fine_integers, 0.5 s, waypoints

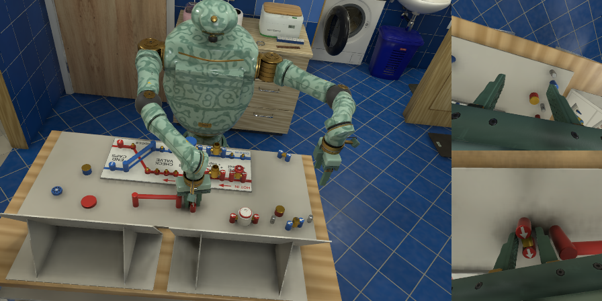R 621 -11 32, -1 1 -100, 24 -97 -1, 30. L 554 415 172, 0 1 -100, 100 7 0, 69. Base. Camera 1419 24 1045, -73 5 -68, -3 99 11
62111,-1085,3216,-31067,-3787,91,2956,55377,41537,17212,-21397,-22922,-64,6902,0,0,0

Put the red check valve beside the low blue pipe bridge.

62108,-1062,3125,-31064,-3795,64,0,55370,41548,17208,-21396,-22923,-66,6902,-3,12,-2
